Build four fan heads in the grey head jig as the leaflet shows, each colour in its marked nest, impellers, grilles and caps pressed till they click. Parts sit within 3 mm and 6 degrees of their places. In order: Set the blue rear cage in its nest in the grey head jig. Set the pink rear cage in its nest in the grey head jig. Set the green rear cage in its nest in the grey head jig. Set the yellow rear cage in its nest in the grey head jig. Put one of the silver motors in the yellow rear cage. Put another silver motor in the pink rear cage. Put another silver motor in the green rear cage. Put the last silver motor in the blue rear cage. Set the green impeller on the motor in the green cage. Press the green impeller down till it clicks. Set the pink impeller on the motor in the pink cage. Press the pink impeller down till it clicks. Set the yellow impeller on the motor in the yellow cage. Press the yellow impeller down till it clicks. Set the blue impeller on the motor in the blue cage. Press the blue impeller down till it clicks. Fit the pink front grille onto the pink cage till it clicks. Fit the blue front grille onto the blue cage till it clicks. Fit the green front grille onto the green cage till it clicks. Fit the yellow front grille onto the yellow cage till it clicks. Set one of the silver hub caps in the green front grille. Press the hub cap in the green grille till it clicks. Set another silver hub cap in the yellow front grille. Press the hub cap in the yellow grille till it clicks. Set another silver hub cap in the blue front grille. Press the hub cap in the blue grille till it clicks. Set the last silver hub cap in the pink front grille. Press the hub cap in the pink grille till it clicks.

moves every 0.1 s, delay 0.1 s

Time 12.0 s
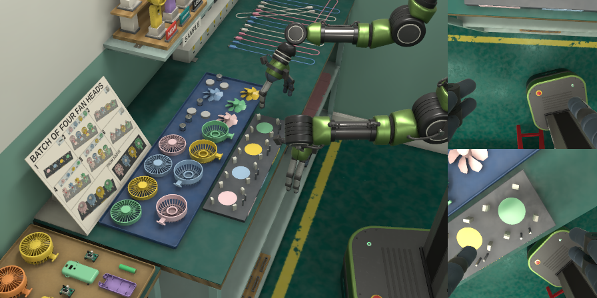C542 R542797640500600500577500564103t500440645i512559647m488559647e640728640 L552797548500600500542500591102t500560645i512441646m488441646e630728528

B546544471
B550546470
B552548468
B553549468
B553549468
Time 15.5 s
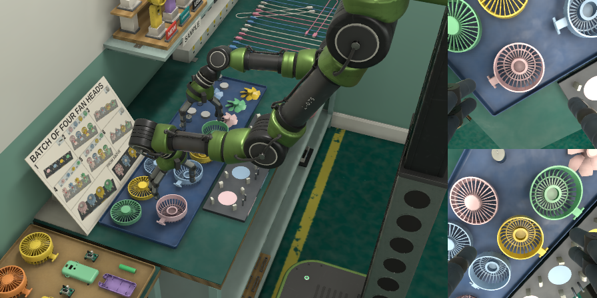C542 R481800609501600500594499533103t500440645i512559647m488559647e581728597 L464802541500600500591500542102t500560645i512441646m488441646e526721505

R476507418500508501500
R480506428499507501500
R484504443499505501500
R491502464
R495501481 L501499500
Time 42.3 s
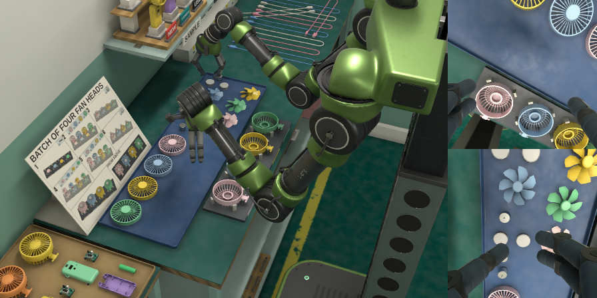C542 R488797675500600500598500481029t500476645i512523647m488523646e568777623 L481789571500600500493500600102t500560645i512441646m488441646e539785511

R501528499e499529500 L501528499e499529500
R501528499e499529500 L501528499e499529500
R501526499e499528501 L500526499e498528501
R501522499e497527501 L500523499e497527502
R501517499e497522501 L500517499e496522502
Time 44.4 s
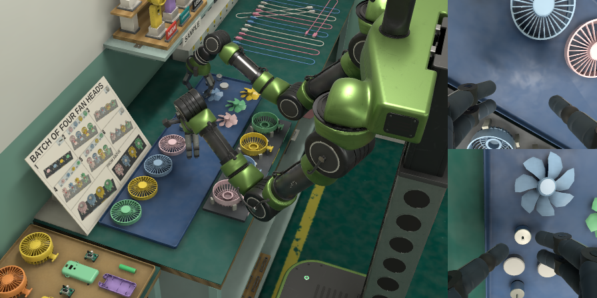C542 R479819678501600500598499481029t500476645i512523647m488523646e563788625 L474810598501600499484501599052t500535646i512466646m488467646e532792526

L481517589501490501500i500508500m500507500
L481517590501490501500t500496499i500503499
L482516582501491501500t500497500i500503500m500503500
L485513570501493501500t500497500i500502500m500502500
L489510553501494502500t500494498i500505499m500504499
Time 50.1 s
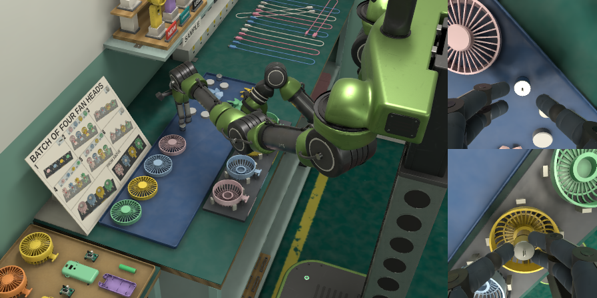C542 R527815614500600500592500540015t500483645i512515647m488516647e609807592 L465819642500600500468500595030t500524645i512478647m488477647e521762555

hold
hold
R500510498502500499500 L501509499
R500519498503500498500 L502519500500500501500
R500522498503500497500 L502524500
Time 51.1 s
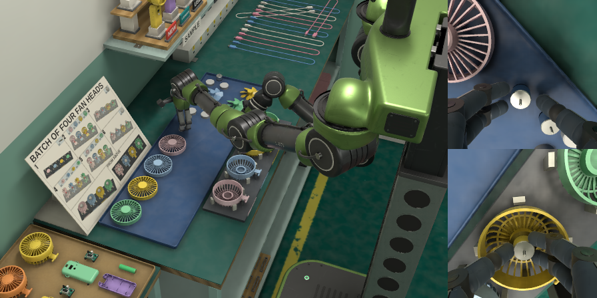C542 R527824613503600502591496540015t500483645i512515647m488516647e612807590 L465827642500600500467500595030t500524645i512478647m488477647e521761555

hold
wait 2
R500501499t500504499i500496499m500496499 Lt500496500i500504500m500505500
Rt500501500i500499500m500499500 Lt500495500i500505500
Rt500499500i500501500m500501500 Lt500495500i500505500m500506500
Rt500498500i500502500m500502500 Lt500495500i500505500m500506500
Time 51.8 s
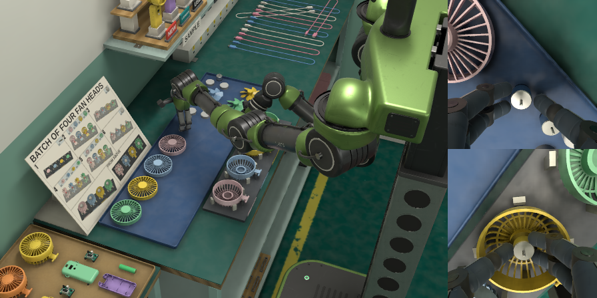C542 R527824613503600503591496540017t500482646i512515647m488517647e612807590 L465827642500600500468500595021t500520645i512482647m488482647e521761555

Rt500497500i500504500m500504500 Lt500495500i500505500m500506500
R501498499t500496499i500505500m500505500 Lt500499500i500505500m500506500
R501490499t500495500i500509501m500507501 Lt500498499i500502499m500502499
R501480500t500497500i500509500 L501498498t500494498i500504498m500504498
R499468505500501501500i500504500m500502500 L501493498t500492497
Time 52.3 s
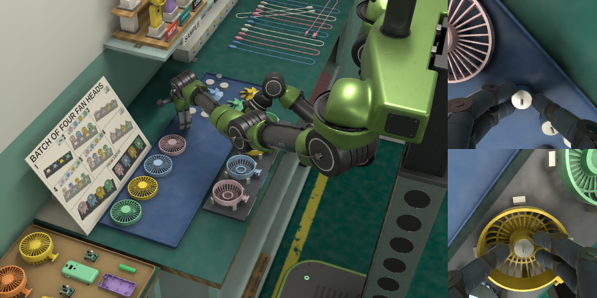C542 R527822613503600502591496540029t500476645i512523647m488523647e612807590 L465827642500600500468500595017t500518646i512484647m488485647e521761555

R496462513500504501500 L502486495t500492497i500505498m500505498
R491468532500510501500i500499500 L507482483
R485477551500515500500 L514481468m500506498
R481488567500520500500i500499500 L523484450t500494498
R479493576500522500500 L531485434
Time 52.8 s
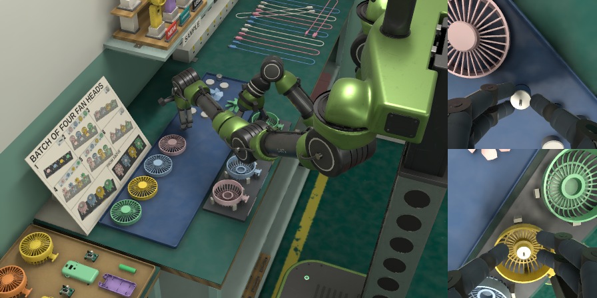C542 R523812626502600501596497528029t500476645i512523646m488523647e599807597 L468821635499600501468499595016t500517645i512484647m488485647e525772548

R478498582500524501500 L536487422
R477501585500524501500 L539488415
R476504587501525501500 L541488413
R476506587501525501500 L541488412
R476507588501526501500 L541488412
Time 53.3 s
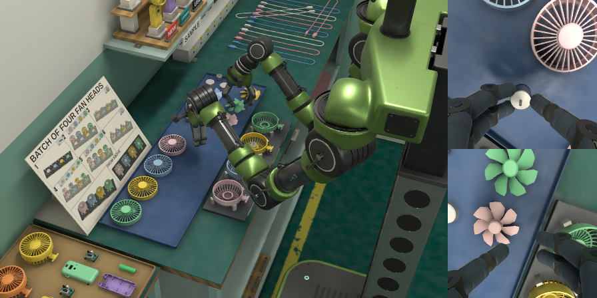C542 R513812659502600499600498496029t500476645i512523646m488523647e585802611 L482817605499600501467498595016t500517645i512484647m488485647e539795525

R476507588501526501500 L541488411
R476507588501526501500 L541489411
R475507588502525501500 L541491411
R475508587502525501500 L538495419
R475508587502525502500 L533501431
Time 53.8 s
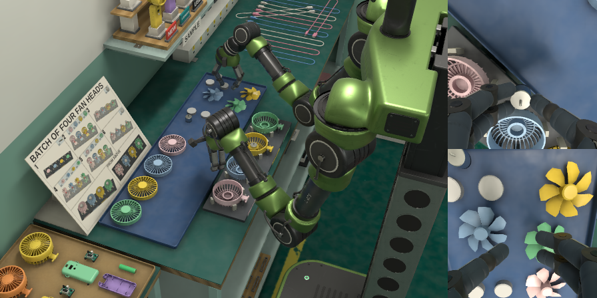C542 R505815690502600498594498466029t500476645i512523646m488523647e576795625 L496813575499600501468498595016t500517645i512484647m488485647e551804507

R478509578502523502500 L525505447
R482509565502519501500 L518506462
R488508544502513501500 L511505476
R493505524502508501500
R497502510 L503501493
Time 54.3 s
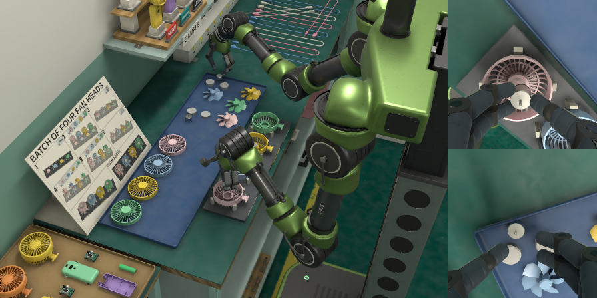C542 R497819717500600499582499442029t500476645i512523646m488523647e566780642 L504815557499600500468499595016t500517645i512484647m488485647e564807492

hold
hold
hold
R500501499 L501501499499500500500
R500510499 L501505501498500499500
R501519500 L502510502496500499500
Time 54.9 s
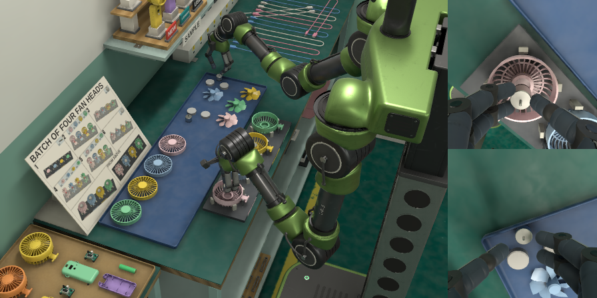C542 R496819718500600500581500441029t500476645i512523646m488523647e566780642 L505815557500600500468500595016t500517645i512484647m488485647e564807492

R501524500 L502515502
R501522499 L502517501498500499500
R501515499 L501515500
L501513499
L500511498
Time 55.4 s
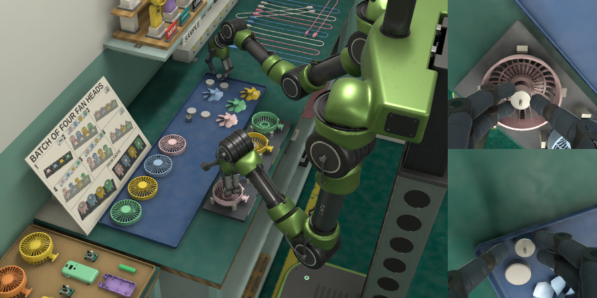C542 R496827718500600500581500441029t500477645i512523646m488523647e566781642 L505821557501600496468504595016t500517645i512484647m488485647e565807491

R501501499 L500510498
L500507499
hold
Rt500499501
L501500499
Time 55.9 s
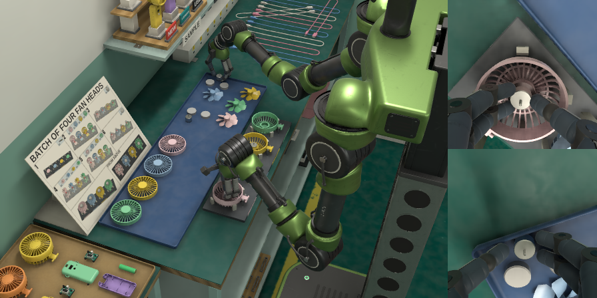C542 R496828718499600500581500441029t500477645i512523646m488523647e566781642 L505824557501600496468504595016t500517645i512484647m488485647e566807490

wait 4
Rt500498500
R501500499500500499500 L501500500
hold
hold
hold
Rt500504500i500495500m500495500 Lt500497499i500503499m500503499
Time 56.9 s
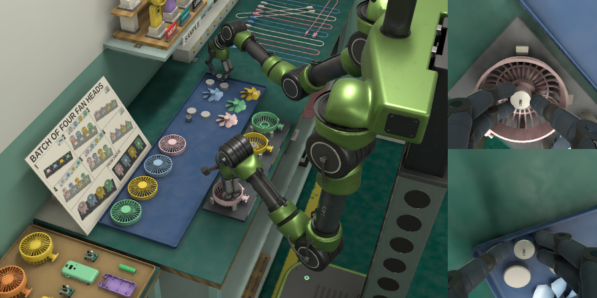C542 R497828718500600500581500441030t500476645i512523646m488523647e566781642 L505824557501600496468504595016t500517645i512484647m488485647e567807490

L500501500t500501500i500501500m500501500
Rt500505500i500495500m500495500 Lt500502500i500498500m500498500
Rt500505500i500495500m500495500 Lt500502500i500497500m500497500
Rt500505500i500495500m500495500 L501500499t500503500i500496500m500496500
Rt500505500i500495500m500495500 L501498499t500505500i500494500m500492500
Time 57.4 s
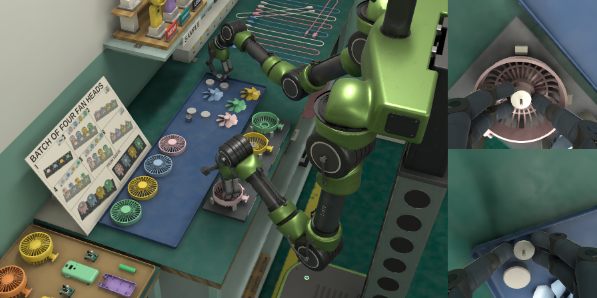C542 R497828718500600500581500441018t500482646i512518647m488516647e566781642 L505824558501600496468504595021t500520645i512482647m488483646e566807490

Rt500499500i500494500m500500499 L501493498t500504500i500494500m500492500
R500498500i500493499m500500499 L500486499i500496500
R500492500t500504499i500496499m500497499 L499478500i500499500m500499500
R501485497t500509497i500495497m500494498 L496472502
R508478486500496501500t500509497i500495497 L484469509
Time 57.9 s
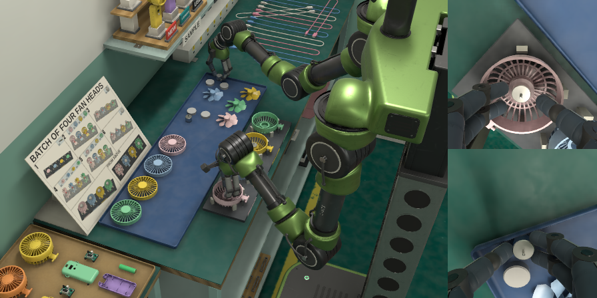C542 R497826718500600500581500441016t500483646i512516647m488516646e566781642 L505819558501600496468504595030t500524645i512477647m488476647e564807492

R516474470500492500500t500506498i500496498m500495499 L469469517501500500500
R527476449500487500500 L453470526502500501500
R535479433500483500500i500495499 L444471530503500501500
R541483422500480500500t500506498m500494498 L446475529
R545485418499478500500t500507498i500494498 L456479523
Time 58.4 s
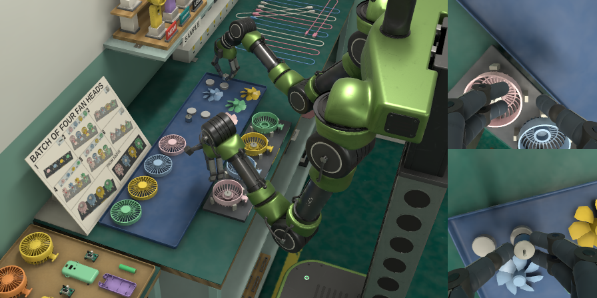C542 R506818700500600501589501455015t500483645i512517647m488515647e575792630 L488808567501600499468502595030t500524645i512477647m488477647e547803506

R546486416499478499500 L472486514
R546486415499478499500m500494498 L486492507
R546487415499478499500
R546488415499478499500
R546493415499477499500
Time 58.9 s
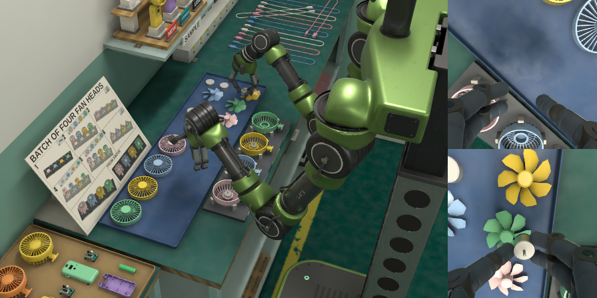C542 R523813669500600501598501482015t500483645i512516647m488515647e590803611 L481804571500600499468501595030t500524645i512477647m488477647e540800511

R544499418499478499500
R538506430499481499500
R530511445499486500500
R519510465499491500500
hold
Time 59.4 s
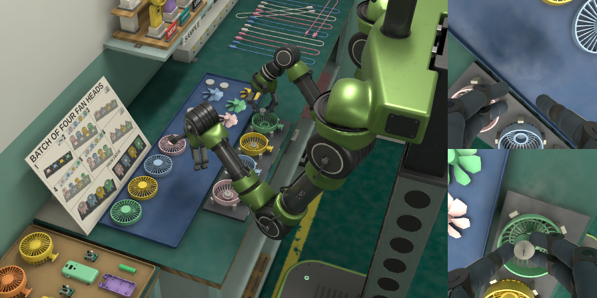C542 R537815644500600501600500505015t500483645i512516647m488515647e606807594 L481804571500600499468501595030t500524645i512477647m488477647e540800511

Rt500505499i500496499m500495499
hold
hold
Rt500505498m500495498
R501501499499500499500
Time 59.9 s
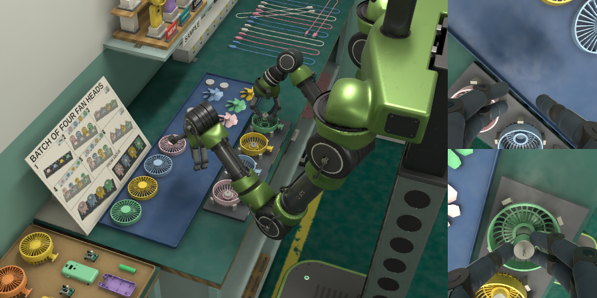C542 R538816642500600500600500507016t500483646i512517647m488515647e607807592 L481804571500600499468501595030t500524645i512477647m488477647e540800511

R501510499497500498500
R501519500496500497500
R501521500
R501518499
R501513499
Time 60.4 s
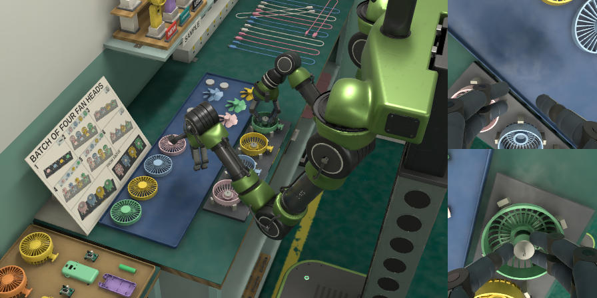C542 R538821642503600497600498507015t500483646i512517647m488515647e608807592 L481804571500600499468501595030t500524645i512477647m488477647e541800511

R501510499
hold
hold
R500501499
Rt500506498m500495498
Rt500507498m500494498
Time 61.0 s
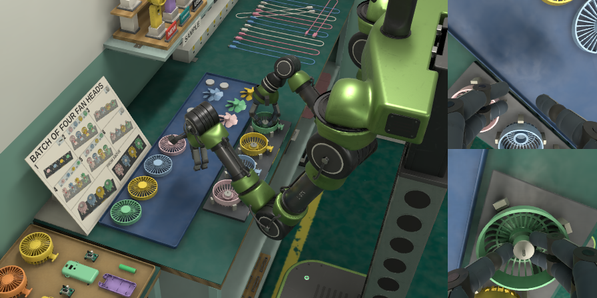C542 R538824642503600497600497507015t500483646i512516647m488515646e609807591 L481804571500600499468501595030t500524645i512477647m488477647e541800511

Ri500495499
Rt500505498i500496499m500495498
R501502499t500502500i500499500m500498500
Rt500499500i500501500m500501500
Rt500498500i500502500m500502500
Rt500497499i500504500m500504499
